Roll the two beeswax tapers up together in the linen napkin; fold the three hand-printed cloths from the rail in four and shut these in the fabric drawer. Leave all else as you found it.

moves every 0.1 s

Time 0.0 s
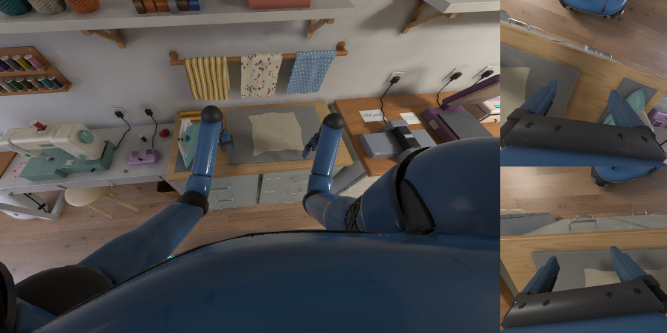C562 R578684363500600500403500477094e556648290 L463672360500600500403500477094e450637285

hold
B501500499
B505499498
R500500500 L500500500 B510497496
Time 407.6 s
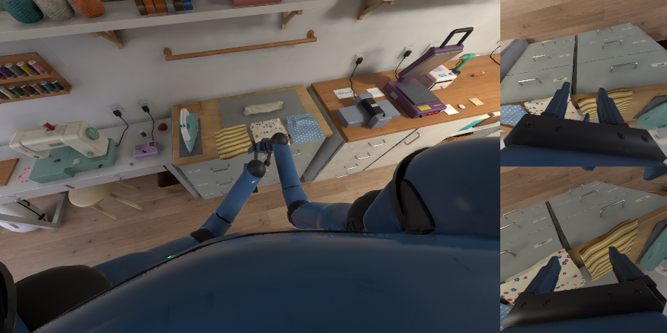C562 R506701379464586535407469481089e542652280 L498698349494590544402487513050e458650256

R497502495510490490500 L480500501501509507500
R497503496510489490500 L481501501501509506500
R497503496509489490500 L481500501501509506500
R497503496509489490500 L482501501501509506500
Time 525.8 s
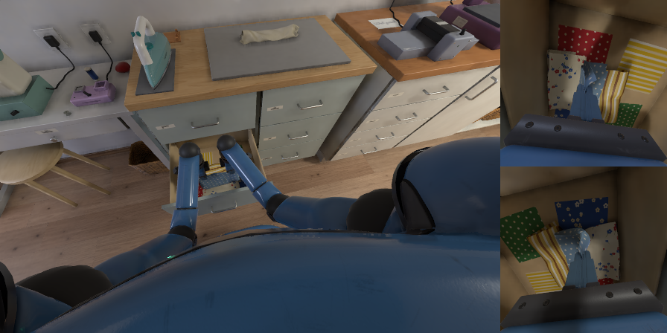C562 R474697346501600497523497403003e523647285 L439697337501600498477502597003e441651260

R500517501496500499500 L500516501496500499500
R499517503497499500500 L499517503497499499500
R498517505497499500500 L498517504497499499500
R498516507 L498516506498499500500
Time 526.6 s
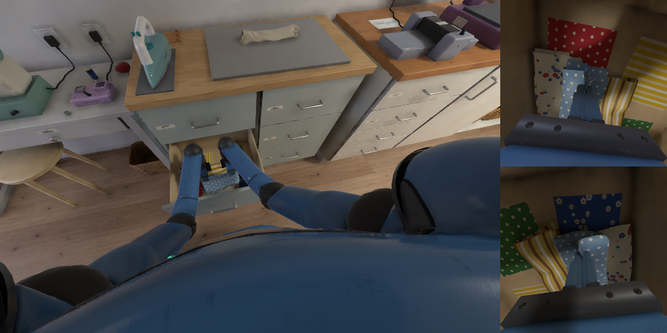C562 R472713351503599488525487404003e518642295 L437713342503599488475512596003e440647269

R498515509498499500500 L498515508498499500500
R498515509499499500500 L498515508
R498514509 L498514508
R498513509 L498513508500499500500
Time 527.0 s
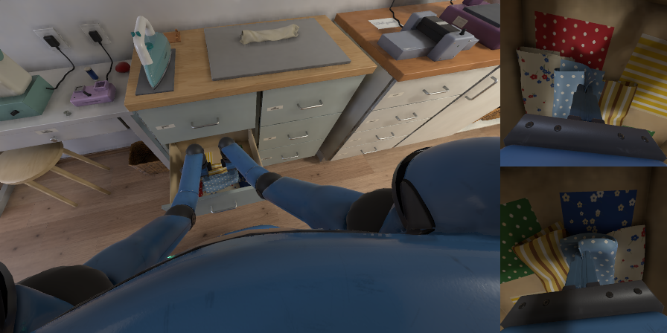C562 R471720355503599486526486404003e514636301 L436720346503599487474514596003e439644275

R498511508 L498511508
R498508506 L499508506500500500500
R499505504 L499505504
R500503502 L500503502
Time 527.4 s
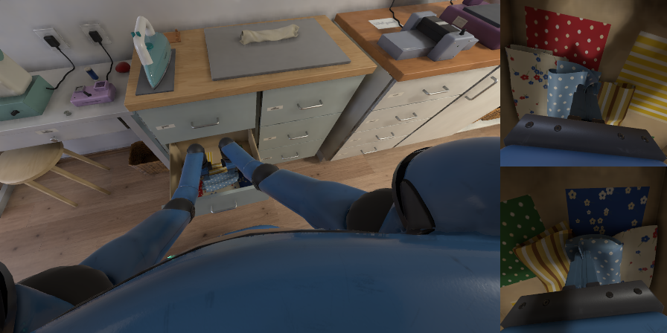C562 R471724358503599487526486404003e511631307 L436723348503599486474514595003e439641280

hold
R500500500 L500502500
hold
hold
hold
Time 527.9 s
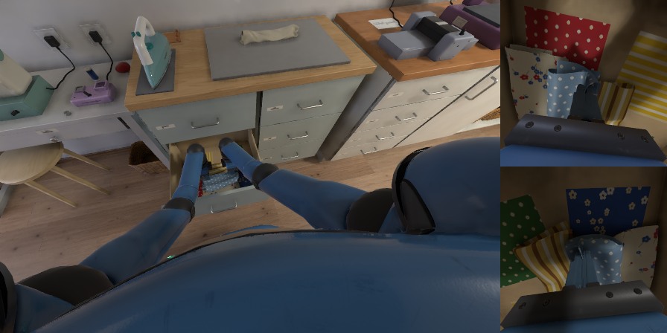C562 R471724358503599487526486404003e510630307 L436723349503599486474514595003e438641281

L500500500500500500500
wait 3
L500500500
hold
hold
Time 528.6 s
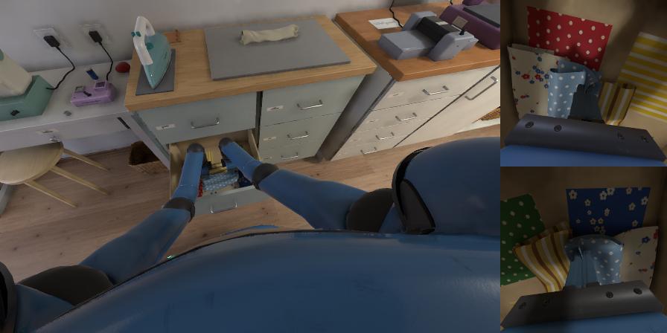C562 R471724358503599487526486404003e511630307 L436723349503599486474514595003e439641281

hold
hold
R500500500500500500523 L500500500500500500523
hold
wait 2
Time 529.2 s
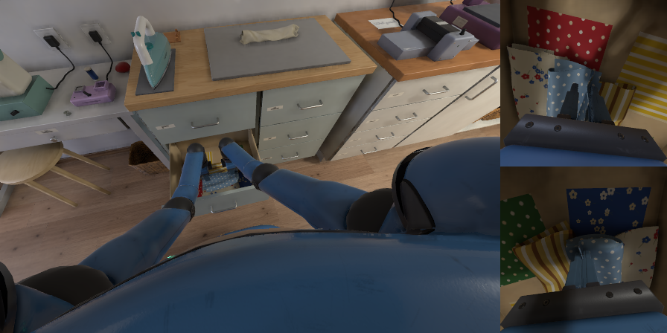C562 R471724358503599487526486404006e511630307 L436723349503599486474515595026e439640281

L500500499
hold
hold
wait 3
R500498501 L500500502501500500500
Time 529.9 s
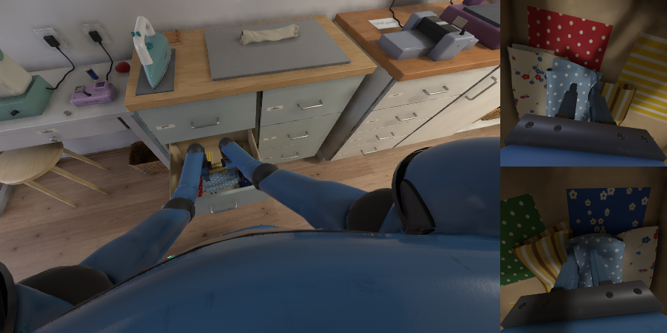C562 R471724358503599487526486404026e511630307 L436723348503599486474515595026e439641281

R499495504501499500500 L499500504503500500500
R498493508503499500500 L498498507505500501500
R497492511506500501500 L498494510506500501500
R498490511507500502500 L498490511507501502500
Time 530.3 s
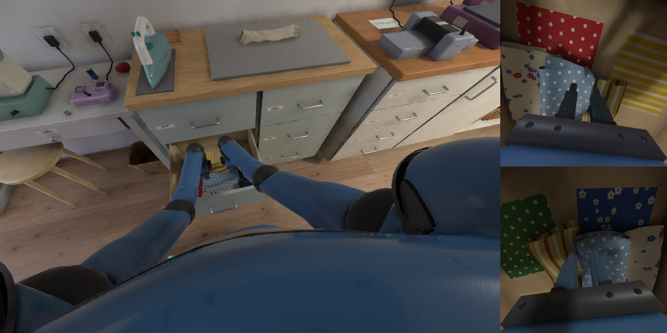C562 R470721362502600493526493404026e511632306 L435721352502600494474506596026e439642279

R498488508507500502500 L498488508508501502500
R499487506508500502500 L499487505507500502500
R499486503507500502500 L499485504507500502500
R500485501506501501500 L499485503506501502500
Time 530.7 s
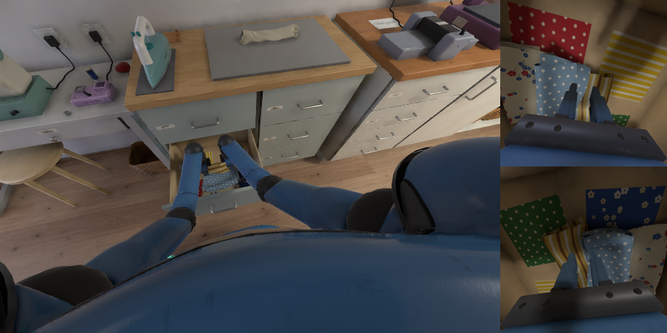C562 R469714364499600504526504404026e515638300 L434715355499600505474495597026e439645273

R500486501505501501500 L500486502505501501500
R500489501504501501500 L500488502504501501500
R499491500503501501500 L500492501503500501500
R500495499 L500495500
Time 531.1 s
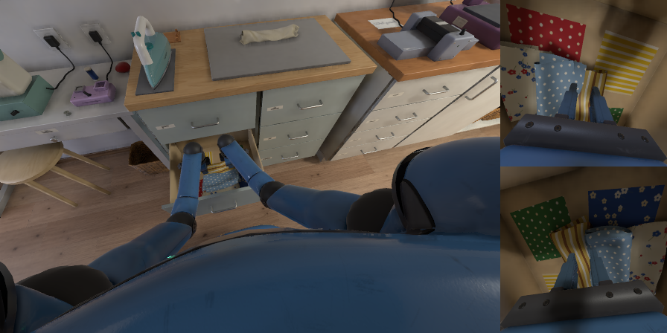C562 R469710364498600509525510404026e518641295 L434710355498599511475489596026e440647270

R500498500 L500497500
L500499500
hold
hold
hold
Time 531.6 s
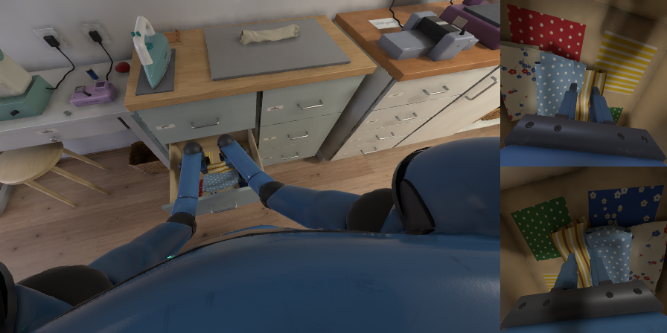C562 R469710364498600509525510404026e518641295 L434710355498599511475489596026e440647269

R502500496500500500488 L500493497501501500500
R505500492 L499485494503501501500
R507500488 L499478491504501501500
R508501486499501500500 L500473489505501501500
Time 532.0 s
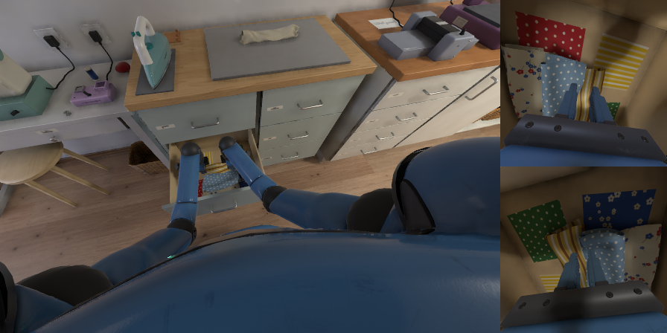C562 R471710360498600509524509403014e520643292 L434702352497599516477484596026e440649265

R508502486498501500500 L500471487505501501500
R507502487498501499500 L500470486505501501500
R507503486 L501469485505500502500
R506504487499500500500 L501469484505500502500
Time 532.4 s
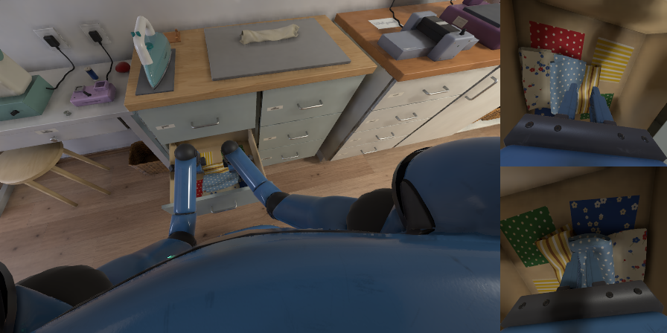C562 R475711354499600507523507403014e523646287 L434689346494597524478476594026e441652255

R505507488498500500500 L501469483505500501500
R504508490 L502470483505500501500
R504509490499500499500 L502473485504500501500
R503508492499500500500 L502477487504500501500
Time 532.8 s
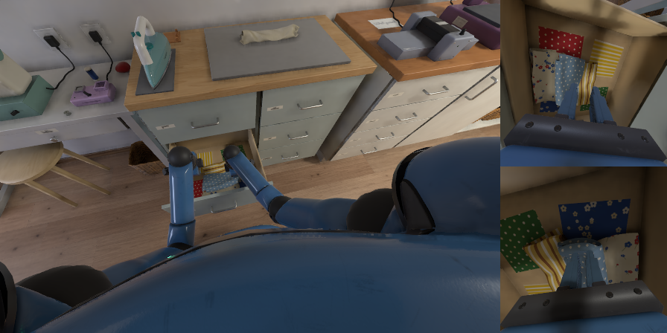C562 R476714350499600505523505403014e525648284 L435677339493595530479469593026e441653248

R502507495499500500500 L502483490503500501500
R501505497 L502488492502500500500
R500503498 L501494496
R501501499
